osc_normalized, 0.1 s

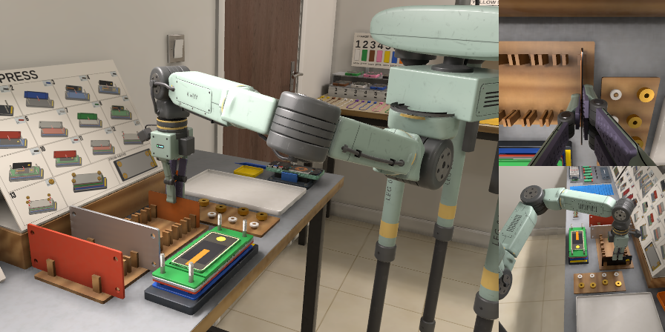R 621 -321 921, 0 0 -100, -87 -49 0, 1. Base. Camera 1034 572 1306, -54 -78 -31, -83 56 3

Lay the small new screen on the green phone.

[0.001, 0.002, 0.015, 0.000, 0.000, 0.000, 1.00, 0.000, 0.000, 0.000]
